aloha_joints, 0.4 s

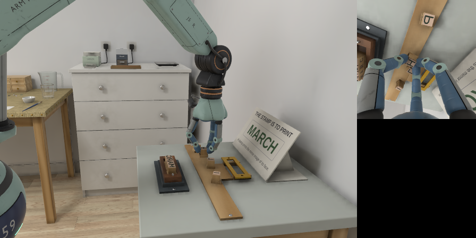R joints -32 38 87 -7 47 28, 457 296 50, 0 0 -100, 99 13 0, 10, tips 0 -27 146, 5 3 147, -5 3 146. Torso joints 239. Base. Camera 428 -441 351, -7 96 -28, 100 8 2
[-0.552, 0.669, 1.523, -0.121, 0.815, 0.496, 0.07, 0.000, -0.027, 0.146, 0.005, 0.003, 0.147, -0.005, 0.003, 0.146, 0.239, 0.000, 0.000, 0.000]

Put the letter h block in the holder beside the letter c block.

[-0.574, 0.478, 1.800, -0.136, 0.733, 0.455, 0.09, 0.000, -0.012, 0.141, -0.014, -0.008, 0.134, 0.012, -0.007, 0.134, 0.239, 0.000, 0.000, 0.000]
